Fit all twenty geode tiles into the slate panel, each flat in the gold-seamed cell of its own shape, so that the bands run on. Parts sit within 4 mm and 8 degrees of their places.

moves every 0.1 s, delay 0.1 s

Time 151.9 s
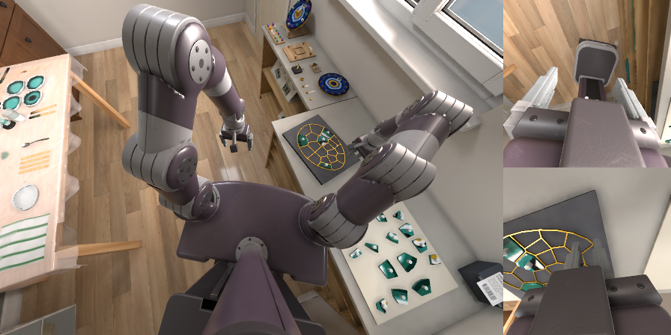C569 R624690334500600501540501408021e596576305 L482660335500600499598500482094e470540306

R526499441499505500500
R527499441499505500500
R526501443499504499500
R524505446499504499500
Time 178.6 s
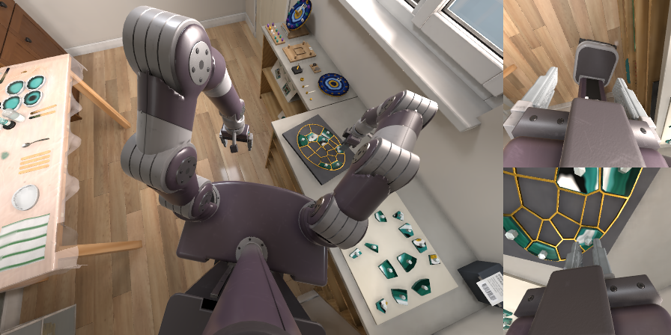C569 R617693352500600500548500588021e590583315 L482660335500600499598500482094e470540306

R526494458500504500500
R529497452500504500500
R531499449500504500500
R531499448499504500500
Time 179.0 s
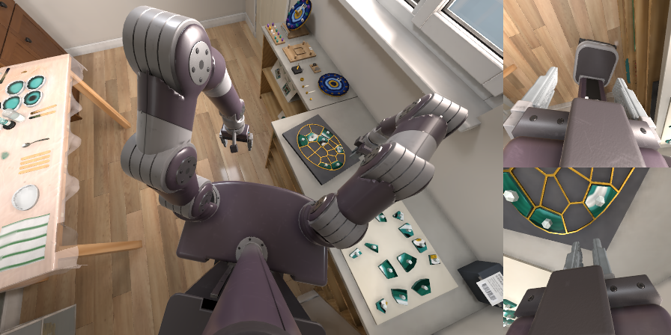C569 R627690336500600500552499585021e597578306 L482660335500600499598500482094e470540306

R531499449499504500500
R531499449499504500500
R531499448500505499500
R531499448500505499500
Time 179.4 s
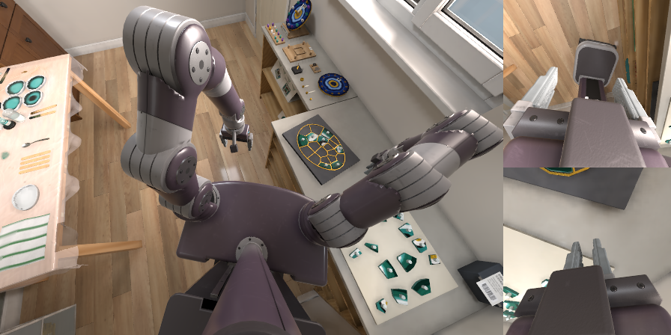C569 R640690315500600500557500582021e606577293 L482660335500600499598500482094e470540306

R531499448499504500500
R532499448499504500500
R532499448499504499500
R532499449499504499500
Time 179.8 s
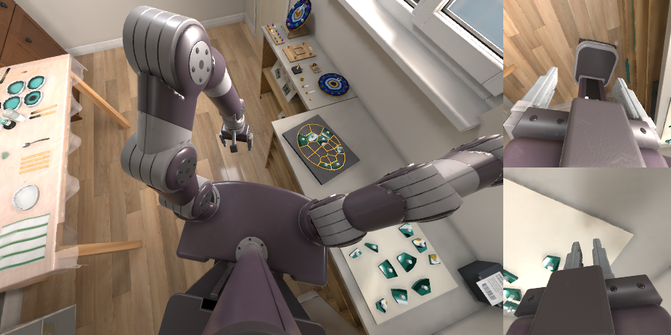C569 R653690294500600500563500578021e614578279 L482660335500600499598500482094e469540306

R531501451500504499500
R529505453500504500500
R523509462499503500500
R516513474499502499500
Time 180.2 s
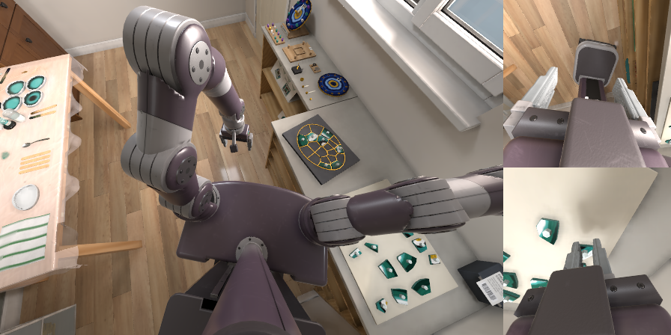C569 R666691273500600501567500574021e620583266 L482660335500600499598500482094e469540307

R508512486
R503505494
hold
hold
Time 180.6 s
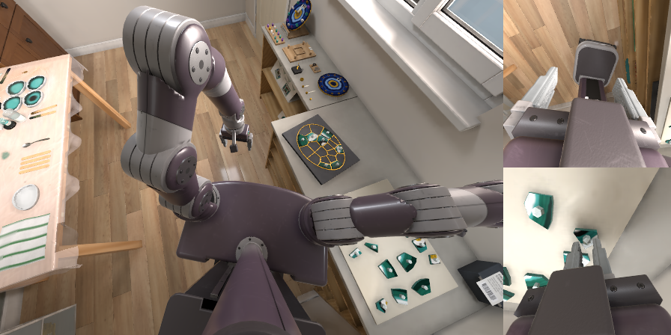C569 R670696266500600500568500573021e622588262 L482660335500600499598500482094e469540307

hold
hold
R497502502
R496505503
R496508502
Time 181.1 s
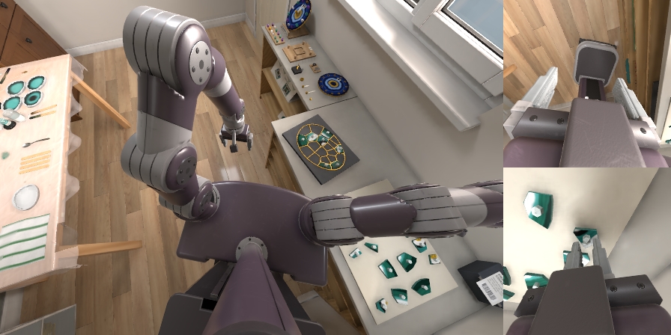C569 R670696266500600500568500573021e622589262 L482660335500600499598500482094e469540307

R498509501
R499510500
R499509500
R499505499
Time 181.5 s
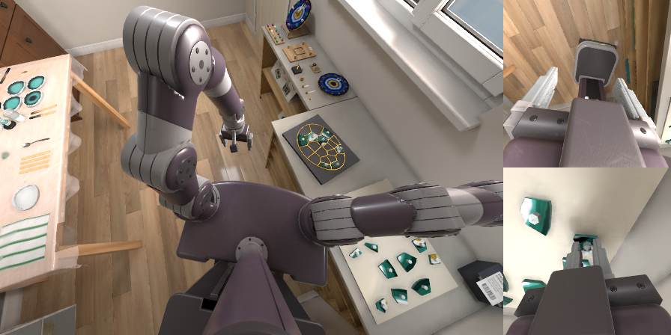C569 R670700267500600500568500573021e623592263 L482660335500600499598500482094e469540306

hold
hold
hold
R499499500500501500479
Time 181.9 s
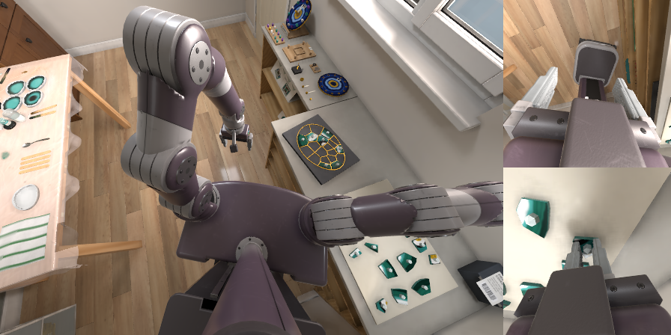C569 R669702267500600500568500573021e623593262 L482660335500600499598500482094e469540307

hold
R500499500500500500500
hold
R499492500
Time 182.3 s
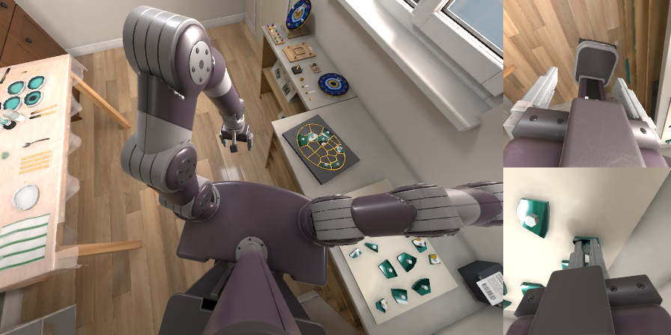C569 R670702267500600500569500573012e623593263 L482660335500600499598500482094e469540307

R499481500
R496474502500501500500
R492475507500502500500
R482480517500505500500
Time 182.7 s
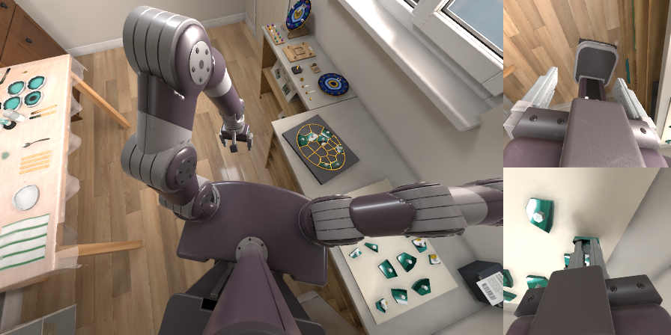C569 R669694268501600500569500572012e622588263 L482660335500600499598500482094e469540307

R472486530500509501500
R464491539500513501500
R458496545500514500500
R455498547500515500500
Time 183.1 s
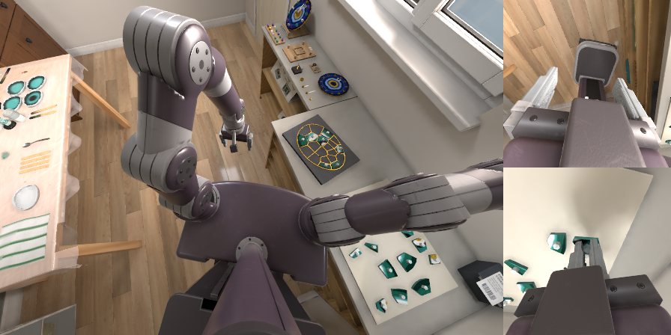C569 R657690281501600499579500561012e616578270 L482660335499600499598500482094e469540306

R454499547500515501500e483487534 Le500500499
R454499547501515501500
R455499548501515500500
R455499548501515500500
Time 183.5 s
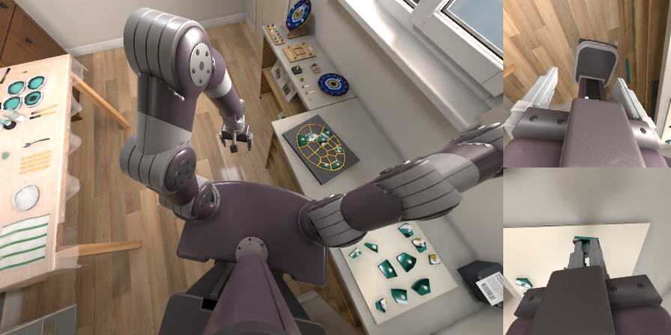C569 R639690301501600499590500543012e609573284 L482660335499600499598500482094e469541306

R455499548500515500500
R454500548500516501500
R455500548501516501500
R457501546501515500500
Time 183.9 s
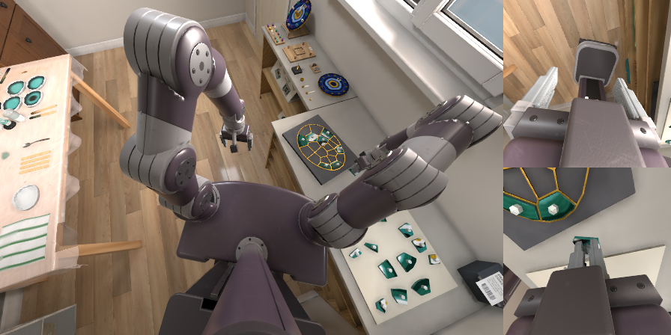C569 R621690321501600499598500522012e598571298 L482660335499600499598500482094e470541306

R460502544501513500500
R467505536501511501500
R477508524501508501500
R487510513
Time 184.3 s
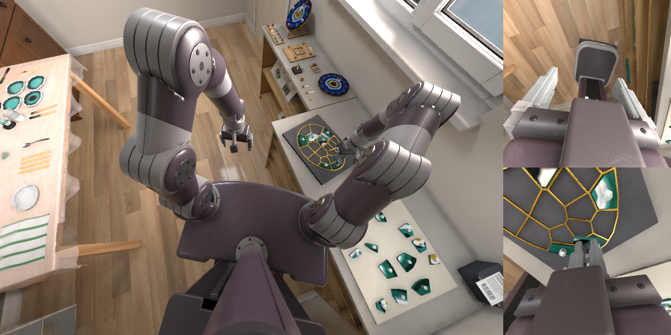C569 R606692338500600499600500504012e587573310 L483660335500600499598500482094e470541306

R495511505
R498509501
hold
hold
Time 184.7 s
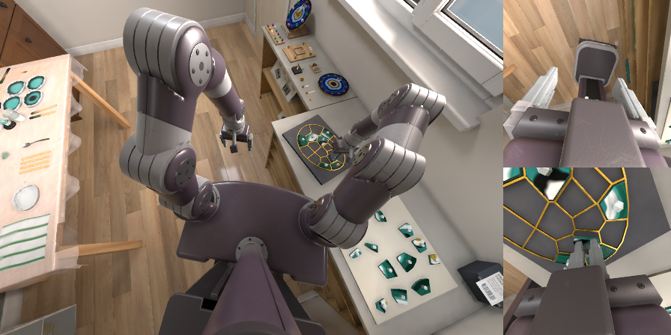C569 R603696340500600500600500503012e586577313 L482660335500600499598500482094e470541306

R500499499
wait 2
R500503501500501500500
R500507501
R499508501
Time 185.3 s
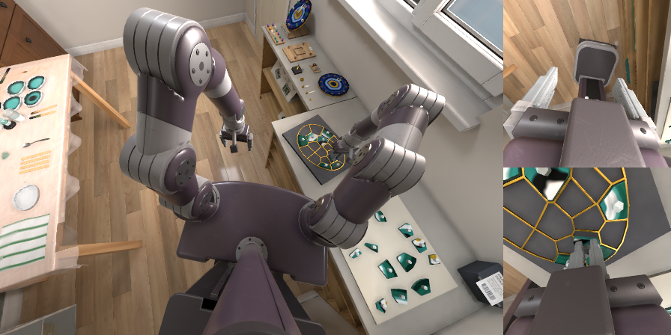C569 R604697340500600500600500502012e586578313 L482660335500600499598500482094e470541306

R499506500
R499505499
R499504499
R500502499
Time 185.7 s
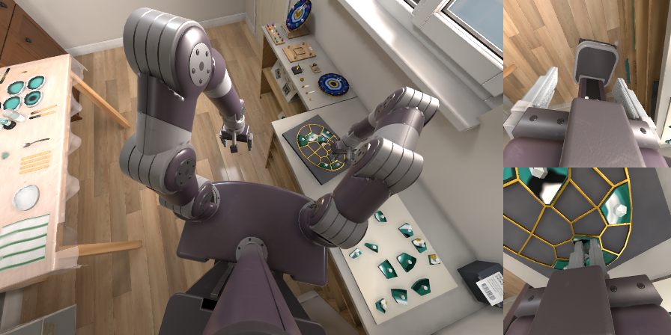C569 R604700340500600500600500502012e587581314 L482660335500600499598500482094e470541306

hold
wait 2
R500499500
hold
hold
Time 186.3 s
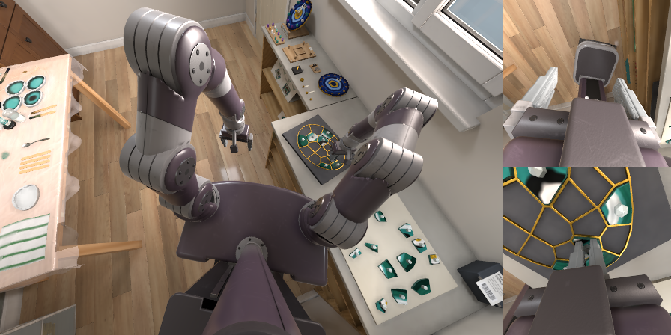C569 R604700341500600500600500502012e587581314 L482660335500600499598500482094e470541306

hold
R499499499500500500510
R499499499500500500509
hold
hold
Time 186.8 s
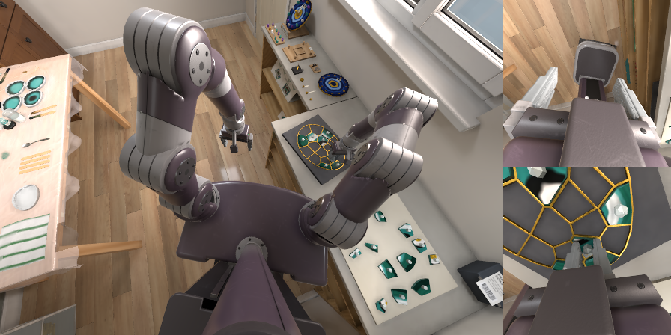C569 R604701341500600500600500502021e587581314 L482660335500600499598500482094e470541306

R500495499
R499485499
R499478497
R499479490
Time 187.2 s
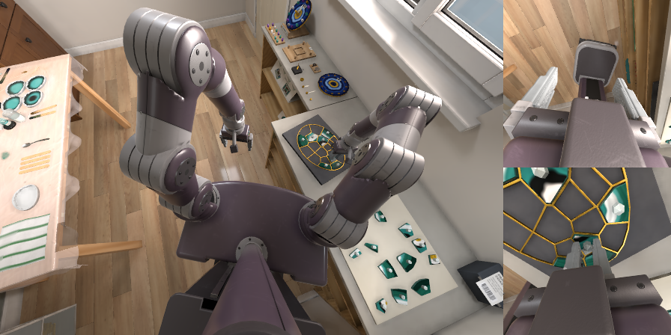C569 R604697340500600500600500502021e586579314 L482660335500600499598500482094e470541306

R500484478
R500489463
R501493449
R501497440
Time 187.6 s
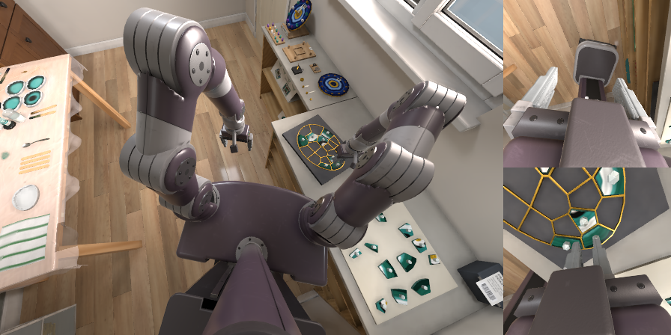C569 R604691329500600500600500502021e587571308 L482660335500600499598500482094e470541306

R501498436
R500499435500499500500
R500499434
R500499434
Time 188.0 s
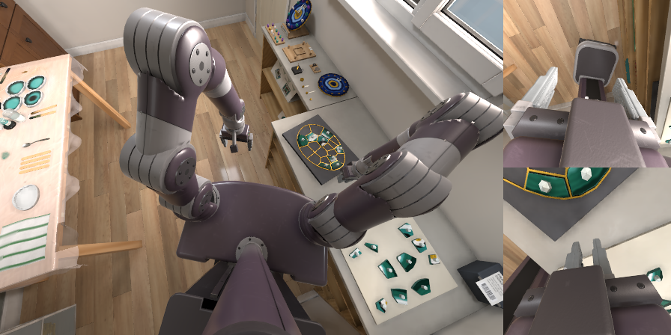C569 R605691303500600501600500502021e592566295 L482660335500600499598500482094e470541306

R501499435499499500500e510498453 Le500500501
R500500435e502500446 Le500500501
R500499435500499500500
R502497436
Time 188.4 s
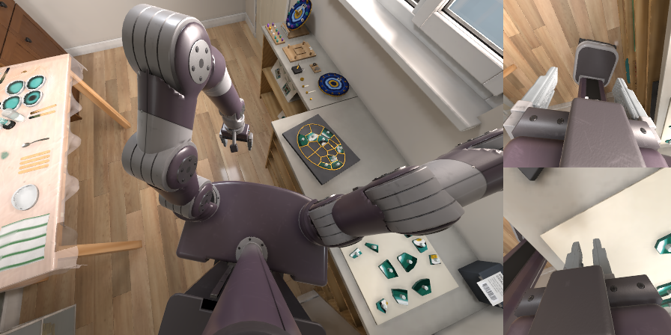C569 R605690276500600501600500503021e598564276 L482659335500600499598500482094e470540306

R503499438
R503503441
R503507449499499500500
R502512464
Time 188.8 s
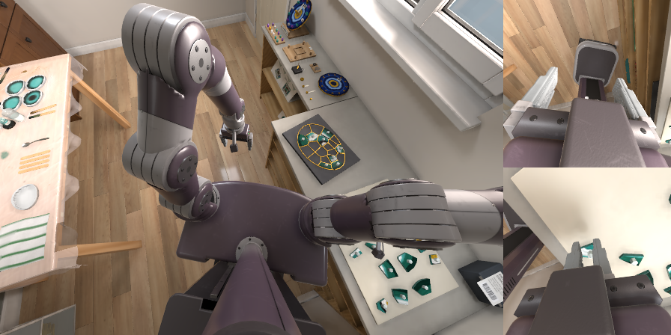C569 R605691251500600501600500504021e598565253 L482659335500600499598500482094e470540307

R503512479
R502506490
hold
hold
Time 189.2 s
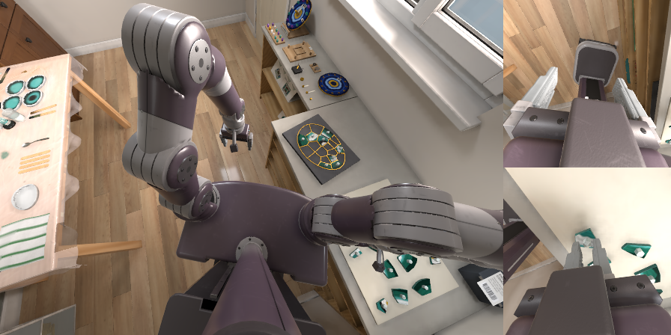C569 R606695243500600501600500505021e598569244 L482659335500600499598500482094e470540307

hold
R499500500
hold
R499505499
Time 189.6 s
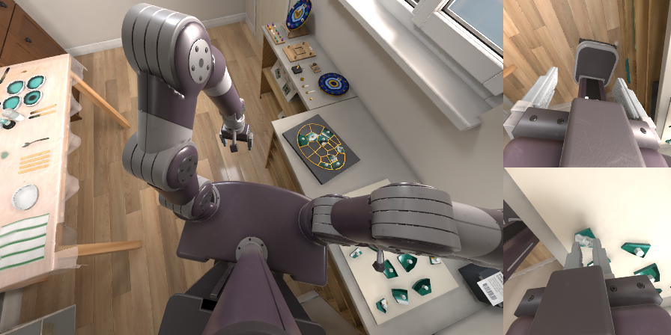C569 R606696243500600500600500505021e597569245 L482659335500600499598500482094e470540307

R499512499
R498514499
R498511499
R499506500
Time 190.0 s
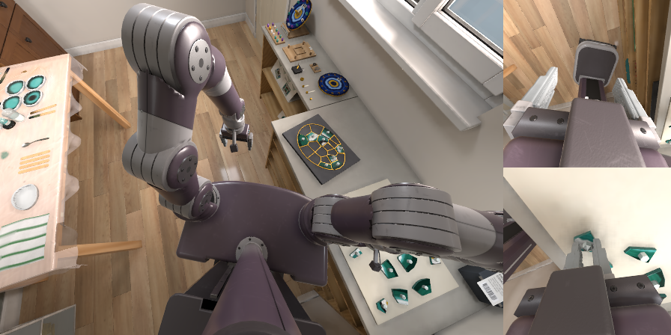C569 R606700243500600500600500505021e597573244 L482659335500600499598500482094e470540307

R499502500
hold
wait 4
R500499501
hold
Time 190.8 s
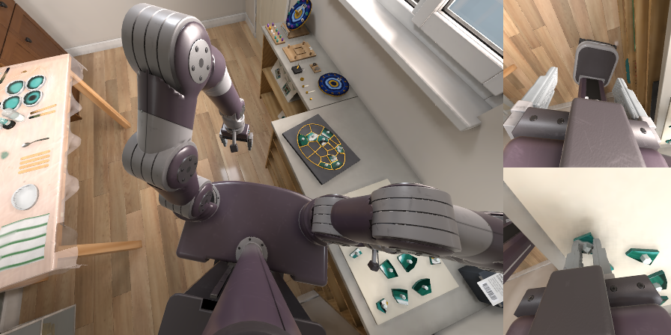C569 R606701243500600500600500505021e597575244 L482659335500600499598500482094e470540307

hold
hold
R499500500500500500479
hold
R499499500
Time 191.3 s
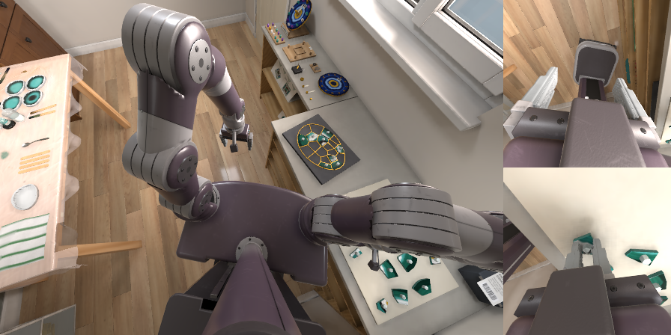C569 R606701243500600500600500505020e597575245 L482659335500600499598500482094e470540307

hold
R499495500
R499484500
R499475502
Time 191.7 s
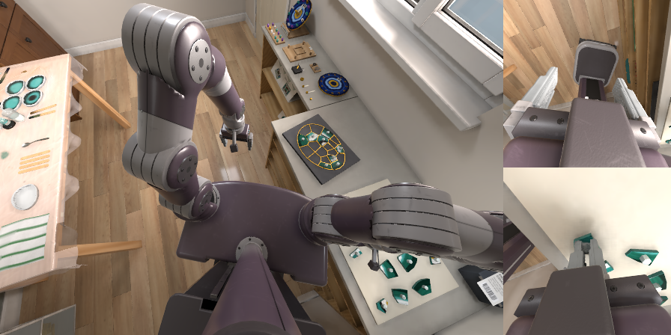C569 R606701243500600500600500505012e597575245 L482659335500600499598500482094e470540307

R498474509
R496479520
R495485536
R493491549500501500500
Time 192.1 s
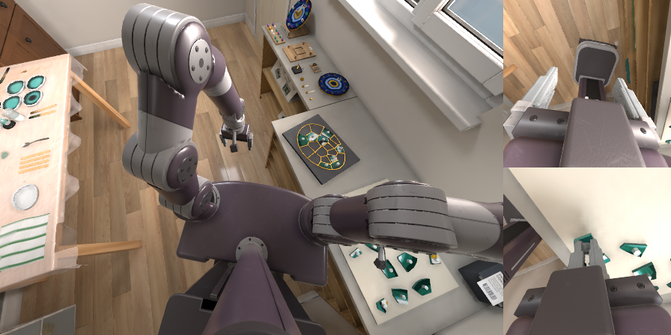C569 R605691247500600500600500505012e596565249 L482659335500600499598500482094e470540307

R492496558
R491499561
R490501562
R490501562501501500500
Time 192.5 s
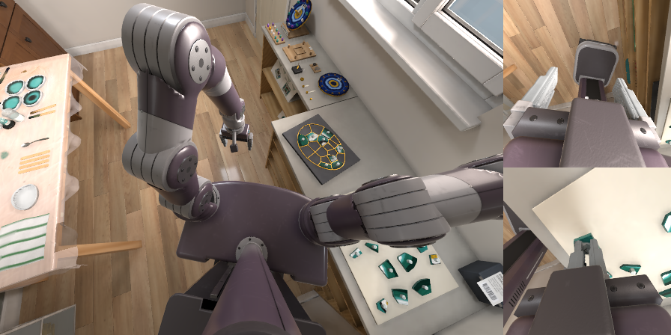C569 R603688270500600499600500504012e592563267 L483659335500600499598500482094e470540306

R490502563e503501556 Le500500501
R490502562e501502555
R490503562e495504551 Le500500501
R490502563
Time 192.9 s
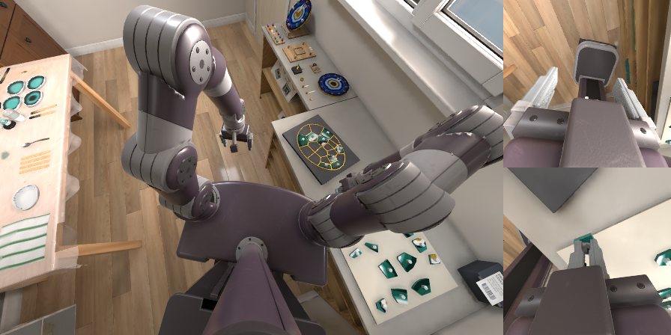C569 R600689296500600499600500503012e590564288 L483660335500600499598500482094e470540307

R490501564501501500500
R491500563
R492502558
R493505549
